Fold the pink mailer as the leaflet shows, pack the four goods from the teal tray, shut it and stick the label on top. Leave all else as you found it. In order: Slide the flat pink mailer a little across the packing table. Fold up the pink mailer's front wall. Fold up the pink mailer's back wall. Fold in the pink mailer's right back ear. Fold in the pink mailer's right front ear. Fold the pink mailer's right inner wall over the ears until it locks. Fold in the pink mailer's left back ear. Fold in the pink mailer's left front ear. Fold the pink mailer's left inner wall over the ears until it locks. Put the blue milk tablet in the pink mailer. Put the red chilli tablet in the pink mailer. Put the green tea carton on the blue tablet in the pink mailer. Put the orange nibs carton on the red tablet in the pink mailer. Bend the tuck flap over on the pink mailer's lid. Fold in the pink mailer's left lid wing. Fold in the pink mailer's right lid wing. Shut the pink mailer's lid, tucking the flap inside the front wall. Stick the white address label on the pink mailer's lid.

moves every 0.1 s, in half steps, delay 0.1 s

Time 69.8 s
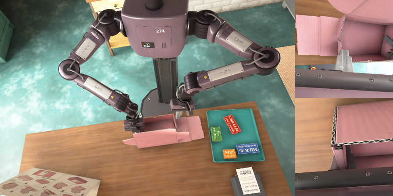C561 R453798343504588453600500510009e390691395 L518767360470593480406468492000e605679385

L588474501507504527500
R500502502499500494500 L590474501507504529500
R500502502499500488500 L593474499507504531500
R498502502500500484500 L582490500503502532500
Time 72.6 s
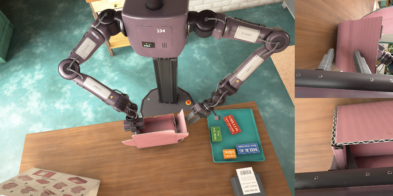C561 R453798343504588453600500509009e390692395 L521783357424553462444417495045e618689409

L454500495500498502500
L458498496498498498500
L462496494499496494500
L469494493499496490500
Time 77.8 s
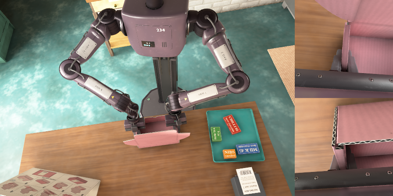C561 R454798343504588453600500509009e391692395 L510798347505588452400500490010e575703368

R494524499496500500508 L500520504488500499500
hold
hold
R494522499
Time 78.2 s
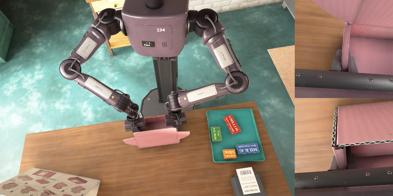C561 R454799343505589454600500509010e391692395 L510798346505587451400500490010e575703368

hold
R494518497496500502531 L500516504490500499531
R496510496 L500510504494500499500
R501498492 L500502504498500500500
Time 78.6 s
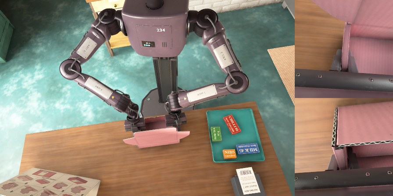C561 R454799343504589456600501509038e391692394 L510798347505588452400500490010e575703368

R503488488 L500494504500500500500
R505486490494500497500 L498488502500500500500
hold
R501484506500500500500 L499486506
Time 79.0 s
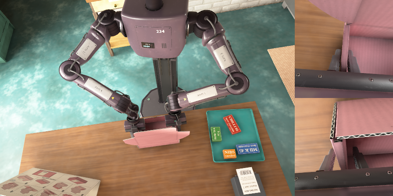C561 R454797341505589454600500509041e391692394 L510797346505589454400500490029e575703368

R501470510502500502500e502482496 L501472512502500500500
R501448514506500501500e498466498 L501448514508500501500
R500426520510500501500 L498424518510500501500e498448484
R498420520512500501500 L498420520510500501500e486426479
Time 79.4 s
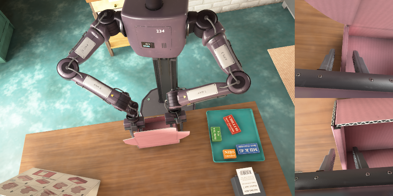C561 R454789343504590457600500509041e389685395 L510789349504590457400500490041e576697367

R496434518510500501500 L498434518510500501500e492428483
R499458514508500501500 L499458514508500499500e493454489
R501482506 L499482508e495480493
hold
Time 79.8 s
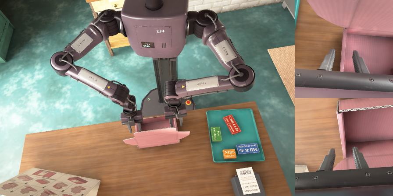C561 R454776347504593463600500509041e388679395 L510776352504593463400500490041e574686364

R500500500 L502500500
hold
L498498502
R496498502 L494498501 B499502500
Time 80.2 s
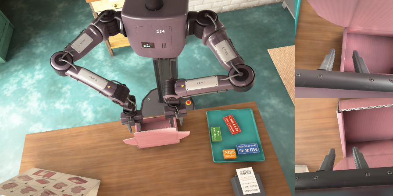C561 R454776346504593463600500509041e388679396 L510776352504593463400500490041e574686364

R490498501 L490500501 B499505500
R488500501 L488500501 B498507499
R486500499 L486500501 B497509499
R482500498 L480500500 B497511499
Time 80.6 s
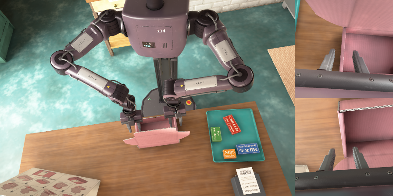C561 R453777346504593463600500509041e389679398 L509776352504593463400500490041e573686363

R478498500 L476500500 B497513499
R474498497 L476500500 B496514499
R474500498500498500500 L476498500 B495514499
R474498498 L474498500 B496514499
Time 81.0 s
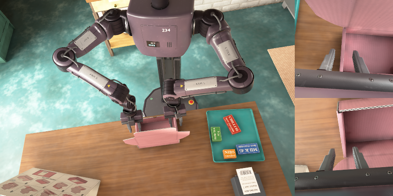C561 R454776346504593463600500509041e391679403 L510777352504593463400500491041e574687362

R474498498 L474498500 B496514499
R476500498 L476500500500498502500 B496513499
R480500498 L480500498 B497511499
R484498499 L482498500500500500500 B498509499
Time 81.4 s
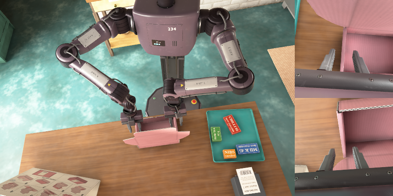C561 R454777346504593463600500509041e394678407 L510777352503593463400500490041e574688362

R486498499 L486498501 B498508499
R490500501 L490500501 B498505499
B499503500
hold
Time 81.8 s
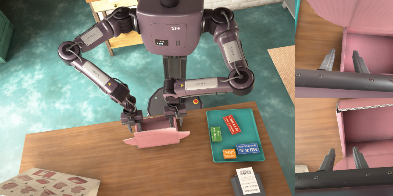C561 R454776346504593463600500509041e395678409 L510777352503593463400500491041e574688362

R500498502
hold
hold
hold
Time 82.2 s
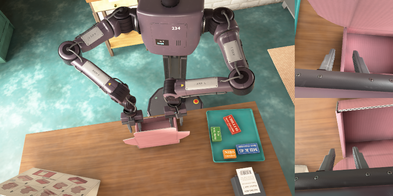C561 R454776346504593463600500509041e395678409 L510777352504593463400500491041e574688362

L502498502
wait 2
R497488506505508490519 L522498506502496500524e514484499
R493476509510518481500 L547500512502490500500e528470501
R489466511514526473500 L573500517504486502500e548452506
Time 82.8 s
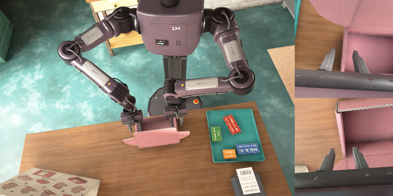C561 R453775347507593465600495505041e393678412 L513776352504593464401500488041e577685362

R489462513519532468500 L592498522506482503500e561446510
R489458513519534466500 L605498521508478501500e576462521
R489458513519534466500 L605500515508474501500e588486530
R487460513519532466500 L606504503506468503500e593498538
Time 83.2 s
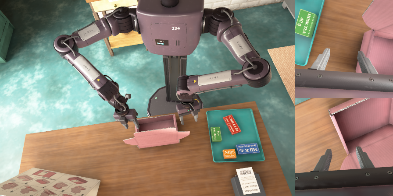C561 R450767349523594474594472479060e387676421 L533776356508595469404500473065e594676366

R487458509521532466500 L603506491504462502500e586498546
R487458507523532466500 L599508475504456500500e569502540
R490456503525532468500 L592508462504452500500e553504535
R490458499529530470500 L585512453502450500500e537504531
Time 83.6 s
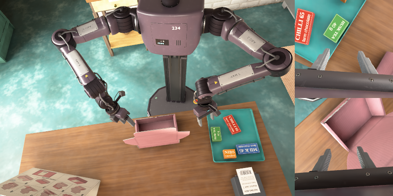C561 R448757351541589481575455451060e384677428 L555778352515596476416500445065e610676376

R493458493531528471500 L579512451500450502500e526504520
R495458488533526473500 L577510449500450502500
R497456486536526475500 L577510451500450500500
R499454484538524475500 L577508451500450500500
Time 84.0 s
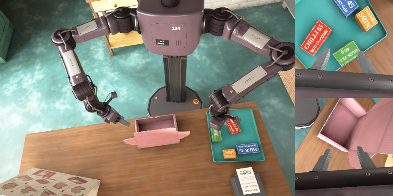C561 R446748349557582492552457426060e385677426 L573781341522596484443499418065e616678380

R500456482538522475500 L577510451500450500500
R500458480538522475500 L577510451500450502500
R500456478538524475500 L573510452500450502500
R500456480538524475500e530490455 L568516456500454500500
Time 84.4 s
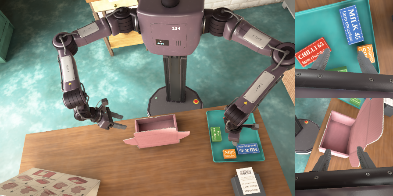C561 R445737343573568504527477406060e390676417 L592784328526597495484500401065e616680380

R500456482538522475500e530482457 L560522461500460500500
R497464484532518479500e529478464 L540532476500474500500
R497470486526514484500e525484468 L519534492500488500500
R501480494513508491500 L506518499498496500500
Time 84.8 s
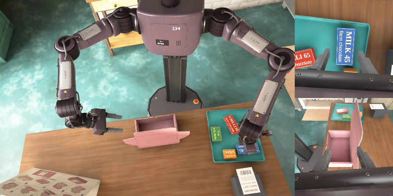C561 R445730339583555508512496401060e394672411 L601790322526597501504500400065e612684377

hold
R499498506500500500500 L500498504
L498498502500500500500
hold
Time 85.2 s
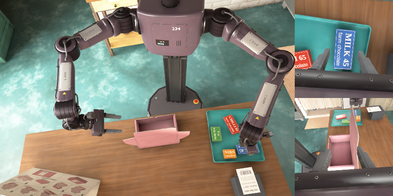C561 R445728338584553508510500400060e395672410 L601791322526597501505500400065e612684377

hold
L504508500
L508518501
L506524501
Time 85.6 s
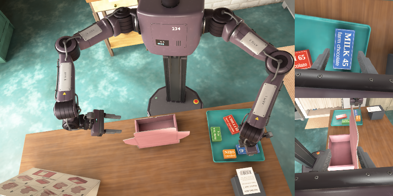C561 R445728338584553508510500400060e395672410 L601793322526597501505500400065e611685377

L502524502
L500524502
L500522502500502500497
L500512502500502500496
